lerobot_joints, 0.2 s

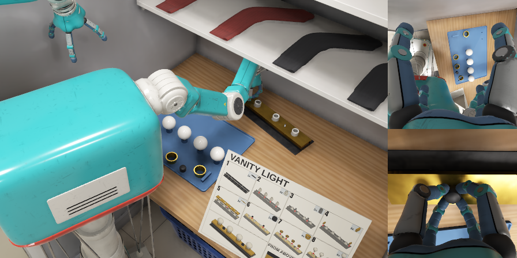R joints 4 46 48 62 26 -101 163, 221 -761 49, -1 0 -100, -81 59 1, 18, tips 0 -15 123, 16 0 123, 0 16 122, -15 0 123. L joints 155 22 -92 88 136 -67 -122, 273 -141 510, 32 -19 -93, 78 -50 37, 126, tips 0 73 123, 73 0 123, 0 -73 123, -73 0 123. Torso joints 557. Base. Camera -698 70 1157, 58 -36 -73, -51 -86 2
{"right_j1.pos": 3.7, "right_j2.pos": 46.3, "right_j3.pos": 47.8, "right_j4.pos": 61.7, "right_j5.pos": 26.1, "right_j6.pos": -100.6, "right_j7.pos": 163.1, "right_grip.pos": 14, "right_thumb_x.pos": 0.0, "right_thumb_y.pos": -15.2, "right_thumb_z.pos": 123.1, "right_index_x.pos": 16.2, "right_index_y.pos": 0.0, "right_index_z.pos": 122.7, "right_middle_x.pos": 0.0, "right_middle_y.pos": 16.3, "right_middle_z.pos": 122.5, "right_ring_x.pos": -15.3, "right_ring_y.pos": 0.0, "right_ring_z.pos": 122.9, "left_j1.pos": 154.5, "left_j2.pos": 22.0, "left_j3.pos": -92.0, "left_j4.pos": 87.6, "left_j5.pos": 136.2, "left_j6.pos": -66.8, "left_j7.pos": -121.7, "left_grip.pos": 100, "left_thumb_x.pos": 0.0, "left_thumb_y.pos": 72.7, "left_thumb_z.pos": 123.1, "left_index_x.pos": 72.8, "left_index_y.pos": 0.0, "left_index_z.pos": 123.1, "left_middle_x.pos": 0.0, "left_middle_y.pos": -72.8, "left_middle_z.pos": 123.1, "left_ring_x.pos": -72.8, "left_ring_y.pos": 0.0, "left_ring_z.pos": 123.1, "t1.pos": 557.5, "forward.pos": 0.0, "left.pos": 0.0, "turn_left.pos": 0.0}

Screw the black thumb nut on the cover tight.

{"right_j1.pos": 3.1, "right_j2.pos": 46.7, "right_j3.pos": 47.2, "right_j4.pos": 62.7, "right_j5.pos": 27.2, "right_j6.pos": -101.1, "right_j7.pos": 159.9, "right_grip.pos": 3, "right_thumb_x.pos": 0.0, "right_thumb_y.pos": -12.2, "right_thumb_z.pos": 121.1, "right_index_x.pos": 12.2, "right_index_y.pos": 0.0, "right_index_z.pos": 120.7, "right_middle_x.pos": 0.0, "right_middle_y.pos": 12.3, "right_middle_z.pos": 120.5, "right_ring_x.pos": -11.3, "right_ring_y.pos": 0.0, "right_ring_z.pos": 120.9, "left_j1.pos": 154.5, "left_j2.pos": 22.2, "left_j3.pos": -92.0, "left_j4.pos": 87.9, "left_j5.pos": 136.2, "left_j6.pos": -66.7, "left_j7.pos": -121.6, "left_grip.pos": 100, "left_thumb_x.pos": 0.0, "left_thumb_y.pos": 72.7, "left_thumb_z.pos": 123.1, "left_index_x.pos": 72.8, "left_index_y.pos": 0.0, "left_index_z.pos": 123.1, "left_middle_x.pos": 0.0, "left_middle_y.pos": -72.8, "left_middle_z.pos": 123.1, "left_ring_x.pos": -72.8, "left_ring_y.pos": 0.0, "left_ring_z.pos": 123.1, "t1.pos": 557.6, "forward.pos": 0.0, "left.pos": 0.0, "turn_left.pos": 0.0}
